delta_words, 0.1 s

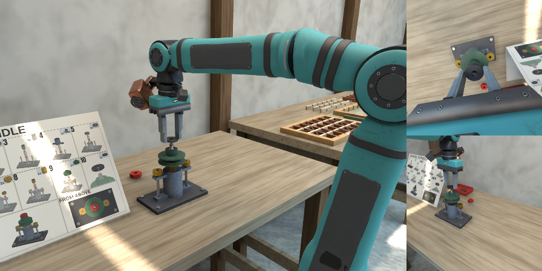R -92 294 905, 0 100 0, -75 0 -66, 41. Base. Camera 489, 0 31 95, 100 0 0

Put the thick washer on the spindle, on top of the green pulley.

R down 3 close 10 B500500500
